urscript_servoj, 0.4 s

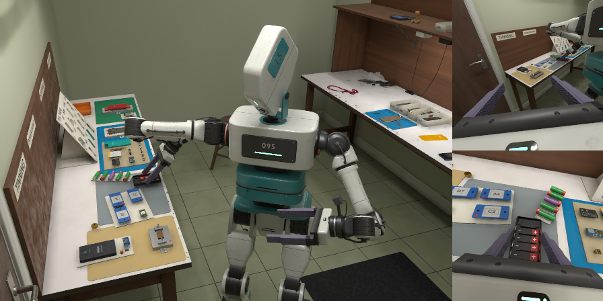R joints 106 70 106 131 130 101 -150, -14 -600 29, 38 -58 -72, -84 -55 0, 77. L joints 34 29 -8 99 110 -89 127, 446 85 234, -6 -97 -22, -100 7 -3, 128. Torso joints 334. Base. Camera 1460 212 1035, -85 -24 -47, -27 96 -1
servoj([1.8496, 1.2137, 1.8537, 2.2826, 2.2714, 1.7658, -2.6245]) # right
rq_move(102) # right
servoj([0.5956, 0.5016, -0.1445, 1.7343, 1.9170, -1.5544, 2.2205]) # left
rq_move(0) # left
set_torso([0.334])
set_base([0.000, 0.000, 0.0000])

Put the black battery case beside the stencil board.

servoj([1.8582, 1.2317, 1.8808, 2.2666, 2.2825, 1.7360, -2.6457]) # right
rq_move(124) # right
set_base([0.000, 0.000, 0.0003])
